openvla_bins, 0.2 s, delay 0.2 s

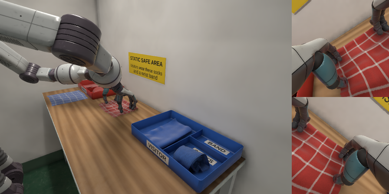R -130 78 1064, -1 93 36, 72 -25 65, 59, tips 21 18 153, 30 98 154, 6 98 154. L -260 25 1200, 0 93 36, -78 22 -59, 60, tips 21 -18 153, 30 -98 154, 6 -98 154. Base. Camera 477, 1 -93 -36

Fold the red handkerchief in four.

128 128 128 128 128 128 130 128 128 128 128 128 128 128 128 128 128 128 128 128 128 128 128 128 128 128 128 129 129 128 127 129 128 128 128
